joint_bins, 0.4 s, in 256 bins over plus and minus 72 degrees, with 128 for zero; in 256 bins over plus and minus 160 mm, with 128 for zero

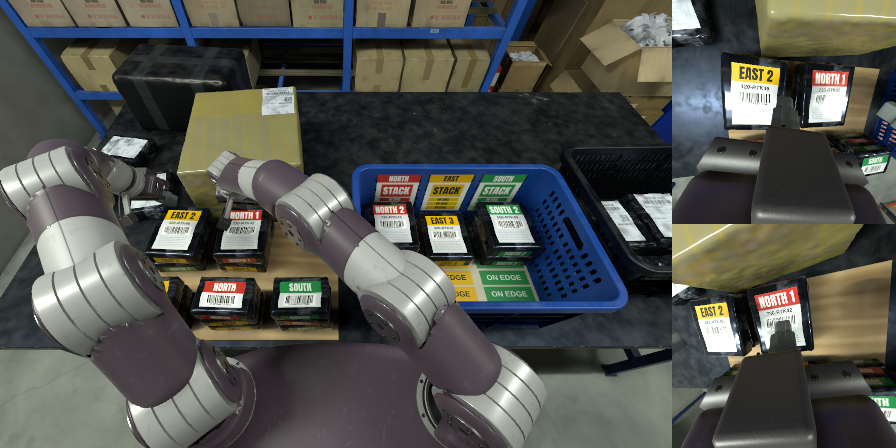R joints -46 63 6 50 -15 40 56, 532 249 249, 38 15 -91, 2 -99 -15, 0. L joints 37 38 31 59 32 45 -64, 537 443 253, 36 -20 -91, -12 -98 16, 0. Torso joints 813. Base. Head 0 55. Camera 15 5 898, 57 0 -82, 0 -100 0

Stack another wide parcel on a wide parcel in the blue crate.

128 127 128 129 128 127 128 0 128 127 128 129 128 128 128 0 128 128 198 128 128 128
